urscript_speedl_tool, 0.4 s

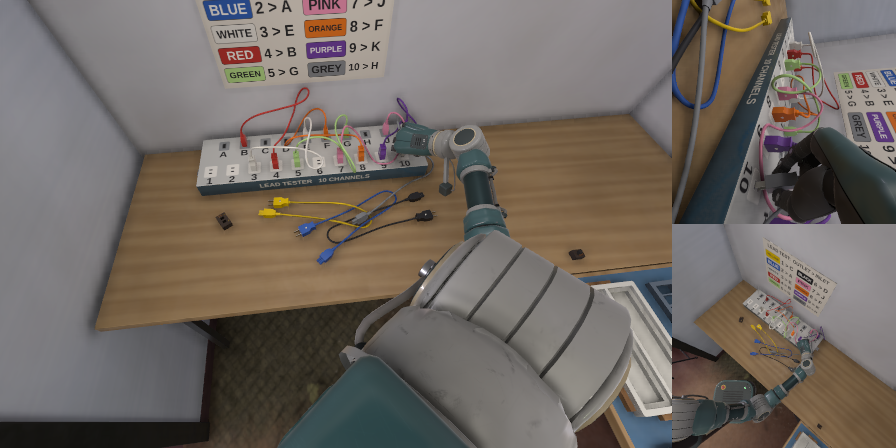R 180 617 649, -3 69 72, -99 -14 9, 1, tips 12 35 124, 21 57 127, 7 45 63, -10 43 56, -22 42 50. Base. Head -45 57. Camera 693, 0 84 54, 100 0 0

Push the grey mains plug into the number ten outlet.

speedl(in_tool([0.011, -0.025, -0.003, 0.00, 0.00, 0.00]), a=5)
rq_move(254)
set_thumb([-0.009, 0.000, 0.002])
set_index([0.000, 0.000, 0.000])
set_middle([0.000, 0.000, 0.000])
set_ring([0.000, 0.000, 0.000])
set_little([0.000, 0.000, 0.000])
set_base([0.000, 0.000, 0.004])
set_head([0.00, 0.00])
